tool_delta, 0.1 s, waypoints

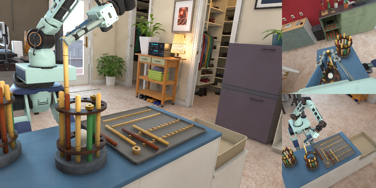R -235 11 684, -60 57 -56, -68 0 73, 15. Base. Camera 1131, 2 25 97, 100 -7 0

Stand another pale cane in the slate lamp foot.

R488500509499499501485 B500500500
